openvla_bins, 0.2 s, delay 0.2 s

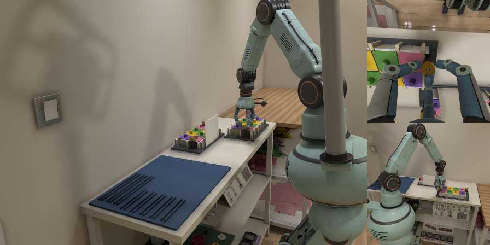R 313 12 1547, 5 96 28, -82 19 -53, 35, tips 0 -25 146, 22 13 147, -22 13 146. Base. Camera 537, -4 -96 -28

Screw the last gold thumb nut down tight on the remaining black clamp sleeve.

128 129 128 124 59 110 52 128 131 128 124 126 127 132 126 128 128 128 128
